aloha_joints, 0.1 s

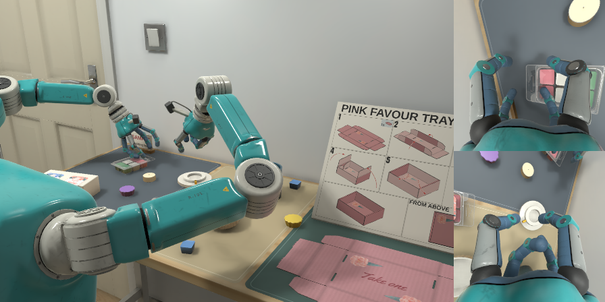R joints 93 57 -41 96 -78 86 -96, 531 -125 139, 20 53 -83, 93 -35 0, 43, tips 0 -28 123, 28 0 123, 0 28 123, 17 0 79. L joints 117 60 -96 86 -58 52 -106, 611 136 52, 28 -46 -84, -86 -52 0, 72, tips 0 43 123, 43 0 123, 0 -43 123, -36 0 121. Torso joints 200. Base. Camera -323 -848 540, 76 54 -35, 57 -82 -2
[2.038, 1.045, -1.676, 1.496, -1.018, 0.910, -1.850, 0.57, 0.000, 0.043, 0.123, 0.043, 0.000, 0.123, 0.000, -0.043, 0.123, -0.036, 0.000, 0.121, 1.622, 0.997, -0.717, 1.672, -1.356, 1.493, -1.680, 0.34, 0.000, -0.028, 0.123, 0.028, 0.000, 0.123, 0.000, 0.028, 0.123, 0.017, 0.000, 0.079, 0.200, 0.000, 0.000, 0.000]

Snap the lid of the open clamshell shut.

[2.032, 1.040, -1.680, 1.499, -1.023, 0.899, -1.847, 0.58, 0.000, 0.043, 0.123, 0.043, 0.000, 0.123, 0.000, -0.043, 0.123, -0.046, 0.000, 0.124, 1.623, 0.996, -0.718, 1.668, -1.356, 1.494, -1.681, 0.35, 0.000, -0.029, 0.123, 0.028, 0.000, 0.124, 0.000, 0.028, 0.123, 0.017, 0.000, 0.079, 0.200, 0.000, 0.000, 0.000]
